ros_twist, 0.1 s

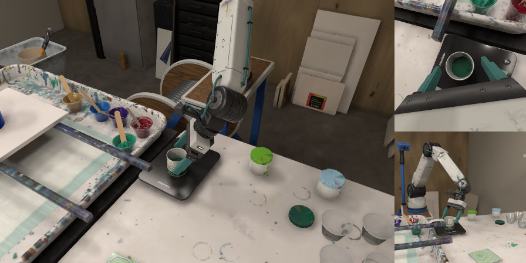R 358 -678 70, -50 -29 -82, -50 87 0, 94. Camera 732 -1235 715, -38 67 -63, 87 49 1

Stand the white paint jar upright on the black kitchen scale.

twist: {linear: {x: 0.081, y: 0.054, z: 0.132}, angular: {x: 0.00, y: 0.00, z: 0.00}}
gripper: {position: 0.094}
